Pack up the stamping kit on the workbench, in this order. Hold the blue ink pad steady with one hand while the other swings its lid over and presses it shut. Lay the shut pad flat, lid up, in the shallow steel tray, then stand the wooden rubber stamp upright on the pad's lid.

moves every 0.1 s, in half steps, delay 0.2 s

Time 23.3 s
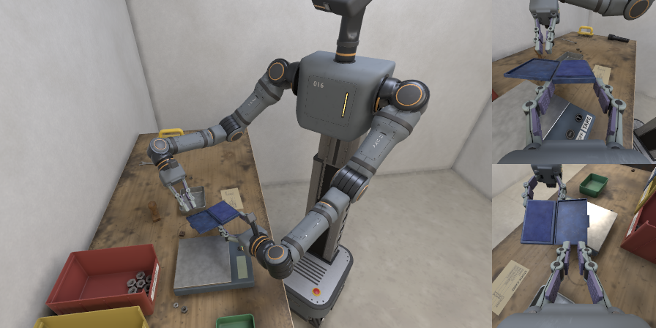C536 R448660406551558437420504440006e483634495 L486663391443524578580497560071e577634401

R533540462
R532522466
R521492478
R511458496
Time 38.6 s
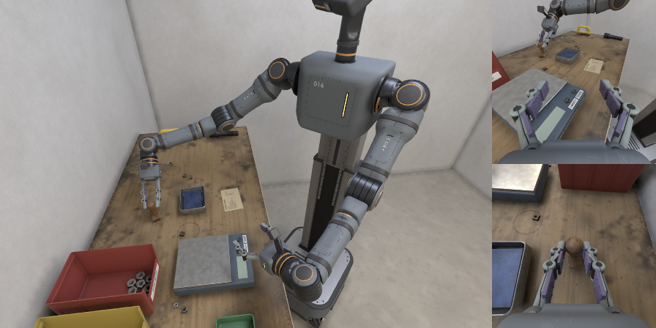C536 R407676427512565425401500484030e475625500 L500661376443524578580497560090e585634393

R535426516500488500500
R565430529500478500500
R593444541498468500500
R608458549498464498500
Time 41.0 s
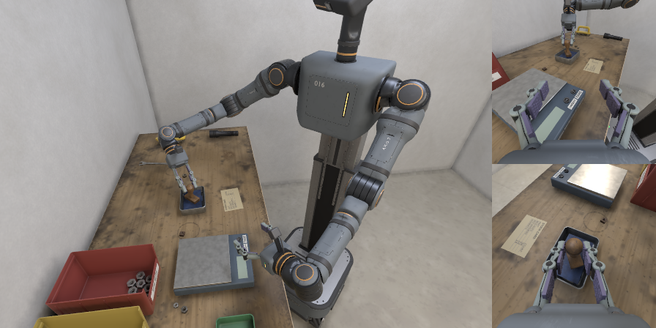C536 R440670444542564435417499445030e482624529 L501661376443524578580497560090e585634393

R502498502
R499494506
R495484511500500500500
R490472525
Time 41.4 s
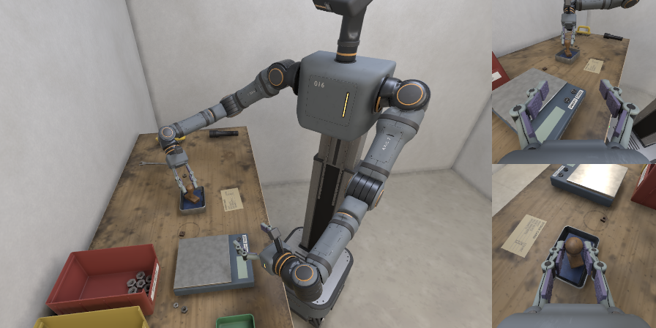C536 R440671444541565436416500445038e482624529 L500661376443524578580497560090e585634393

R483460537
R476450544
R473442545
R476430544
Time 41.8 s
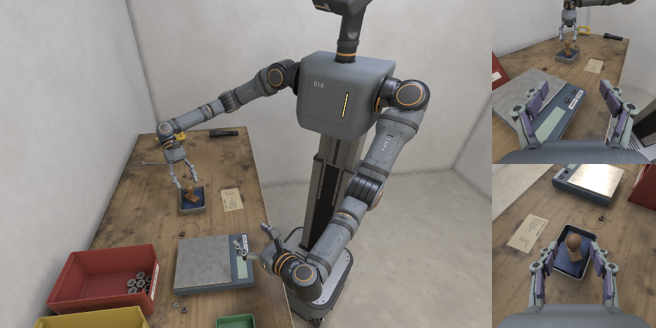C536 R438666448542564436416500445058e480620532 L500661376443524579580497560090e585634393

R479422538
R485428529
R493446521
R499470512
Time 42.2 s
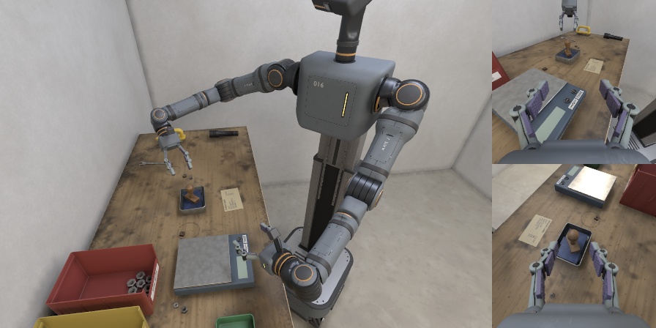C536 R432654456541565436416500445058e477608537 L500661376443524579580497560090e585634393

R503486507
hold
hold
hold
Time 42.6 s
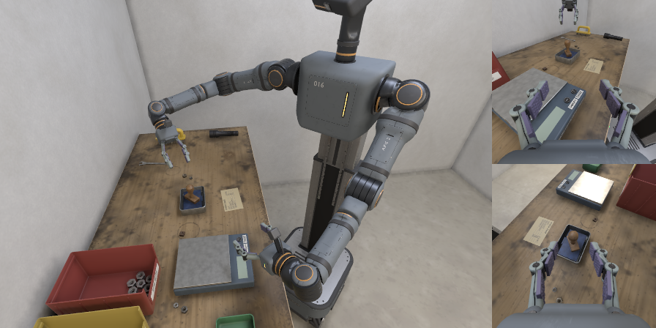C536 R431649458542564436416500445058e475602539 L500661376443524578580497560090e585634393

hold
hold
hold
R507496504
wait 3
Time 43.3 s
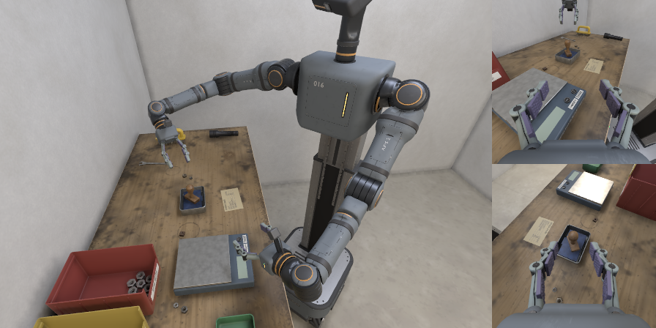C536 R431649458542564436416500445058e475602539 L500661376443524578580497560090e585634393

hold
hold
hold
hold
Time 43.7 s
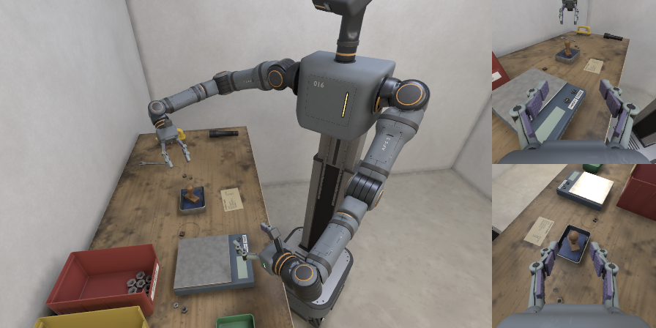C536 R431649458542564436416500445058e475601540 L500661376443524578580497560090e585634393

hold
hold
hold
hold
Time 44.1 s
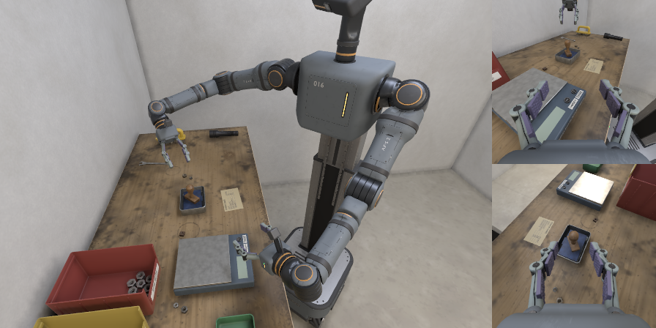C536 R431649458542564436416500445058e475601539 L500661376443524578580497560090e585634393

done
